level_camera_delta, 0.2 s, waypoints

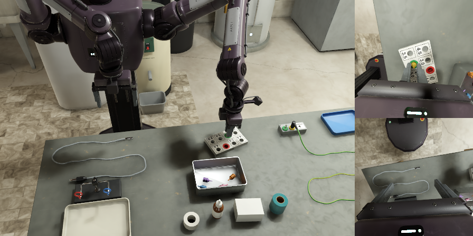R -202 720 784, 0 100 0, 100 0 7, 110. L 195 877 795, 0 100 0, 7 0 -100, 14. Camera 917, 0 71 70, 100 0 0

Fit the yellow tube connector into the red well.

R500500500500500500500 L501500500500500500486
